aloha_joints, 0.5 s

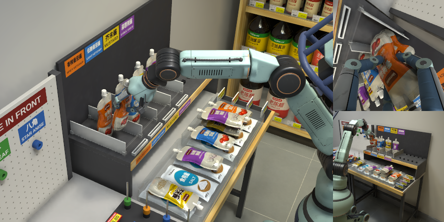R joints -27 22 60 -26 55 34, 651 231 337, 61 -1 -80, 80 0 61, 38, tips 0 -21 146, 23 10 146, -31 15 147. Torso joints 118. Base. Camera 8 1260 1214, 34 -72 -60, -89 -46 4
[-0.474, 0.378, 1.053, -0.451, 0.959, 0.598, 0.26, 0.000, -0.021, 0.146, 0.023, 0.010, 0.146, -0.031, 0.015, 0.147, 0.118, 0.000, 0.000, 0.000]

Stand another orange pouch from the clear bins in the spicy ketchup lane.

[-0.469, 0.395, 1.026, -0.449, 0.960, 0.589, 0.16, 0.000, -0.020, 0.144, 0.017, 0.009, 0.144, -0.023, 0.013, 0.145, 0.118, 0.000, 0.000, 0.000]
